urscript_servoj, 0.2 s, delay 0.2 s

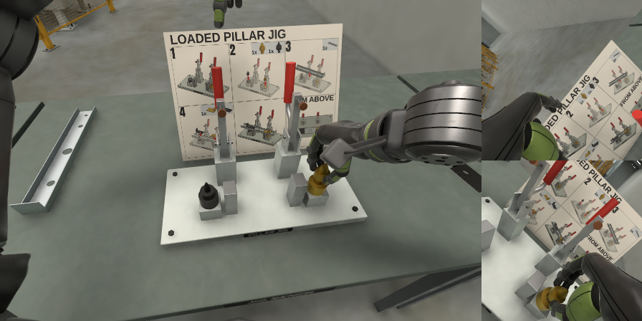R joints 107 47 -93 131 70 -69 62, 406 -84 114, 4 0 -100, 88 48 4, 20, tips 16 29 124, 24 63 125, 6 64 125, -10 43 56, -22 42 51. L joints 115 26 -72 76 -104 100 -133, 552 126 332, 0 0 -100, -100 0 0, 96, tips 15 12 123, 23 -106 124, 6 -106 125, -10 -40 66, -21 -39 60. Torso joints 330. Base. Head 11 47. Camera 101 15 448, 67 13 -73, 19 -98 0
servoj([1.8640, 0.8155, -1.6232, 2.2919, 1.2229, -1.2086, 1.0765]) # right
rq_move(201) # right
set_thumb([0.016, 0.029, 0.124]) # right
set_index([0.024, 0.063, 0.125]) # right
set_middle([0.006, 0.064, 0.125]) # right
set_ring([-0.010, 0.043, 0.056]) # right
set_little([-0.022, 0.042, 0.051]) # right
servoj([2.0038, 0.4531, -1.2518, 1.3307, -1.8134, 1.7395, -2.3154]) # left
rq_move(0) # left
set_thumb([0.015, 0.012, 0.123]) # left
set_index([0.023, -0.106, 0.124]) # left
set_middle([0.006, -0.106, 0.125]) # left
set_ring([-0.010, -0.040, 0.066]) # left
set_little([-0.021, -0.039, 0.060]) # left
set_torso([0.330])
set_base([0.000, 0.000, 0.0000])
set_head([0.1920, 0.8233])

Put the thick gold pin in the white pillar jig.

servoj([1.8393, 0.8152, -1.6352, 2.2993, 1.1858, -1.2010, 1.0892]) # right
rq_move(241) # right
set_thumb([0.017, 0.042, 0.120]) # right
set_index([0.023, 0.057, 0.123]) # right
set_middle([0.006, 0.056, 0.122]) # right
set_little([-0.021, 0.041, 0.051]) # right
set_middle([0.005, -0.106, 0.125]) # left
set_base([0.000, 0.000, -0.0001])
